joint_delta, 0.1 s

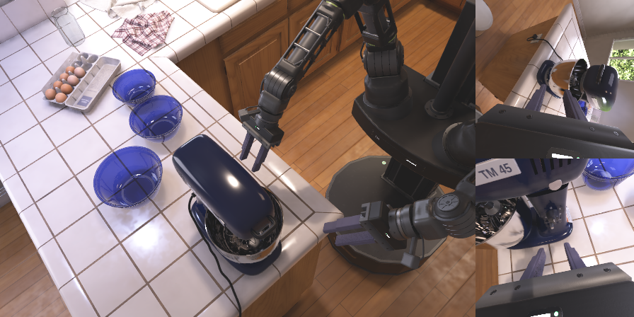R joints -33 16 -32 101 -18 38 11, 612 -221 152, 47 0 -88, -1 -100 0, 44. L joints -20 15 -22 96 37 45 1, 627 109 234, 50 -59 -64, 23 -62 75, 40. Torso joints 571. Camera 935 270 1078, -27 -47 -84, -77 63 -11

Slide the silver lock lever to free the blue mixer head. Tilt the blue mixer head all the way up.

R499492489536479420515500 L534490538547636433414500
